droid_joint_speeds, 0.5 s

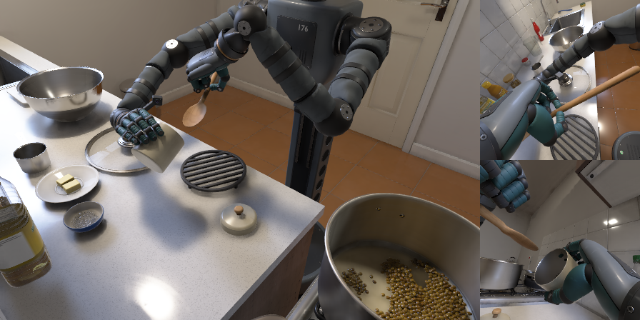R joints 72 26 -103 39 -144 -72 -106, 568 -32 1021, 7 95 -30, 36 26 89, 74, tips 16 3 125, 21 91 126, 4 92 126, -13 93 121, -27 89 109. L joints 66 13 -39 102 75 -96 17, 394 -59 1075, -23 -14 -96, -50 87 -1, 0, tips 18 -36 105, 19 -55 107, 6 -45 63, -10 -43 56, -22 -42 51. Torso joints 737. Camera 914 475 1418, -62 -51 -59, -65 76 2

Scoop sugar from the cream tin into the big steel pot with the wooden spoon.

[0.05, 0.01, -0.01, -0.09, -0.07, -0.18, -0.06, 0.39, 0.000, 0.000, 0.000, 0.000, 0.000, 0.000, 0.000, 0.000, 0.000, 0.000, 0.000, 0.000, 0.000, 0.000, 0.000, 0.03, 0.01, -0.17, -0.09, 0.35, 0.15, -0.44, 1.00, 0.001, 0.001, 0.003, 0.000, 0.000, 0.000, 0.000, 0.000, 0.000, 0.000, 0.000, 0.000, 0.000, 0.000, 0.000, -0.001]
